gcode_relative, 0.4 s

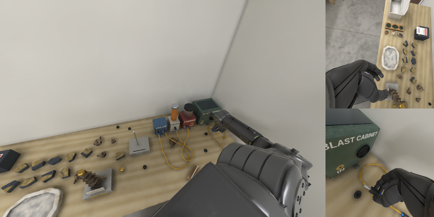R 274 -627 923, 17 21 -96, -23 -94 -25, 9, tips 12 27 104, 20 49 105, 5 49 105, -8 36 47, -19 36 43. L 369 361 1233, 53 -62 -57, 11 -62 78, 30, tips 12 -18 104, 20 -60 105, 5 -61 105, -8 -34 55, -18 -33 50. Base. Head -36 43. Camera 118 -50 1577, 59 -43 -68, -59 -80 0

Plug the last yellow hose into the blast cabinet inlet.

T1 G91 G1 X12.4 Y0.7 Z-10.1 A-0.7 B-0.5 C-3.1 S0.0
T1 M100 (thumb) 1.4 0.6 -0.4
T2 G91 G1 X0.3 Y0.0 Z-0.1 A0.0 B0.0 C0.0 S29.8
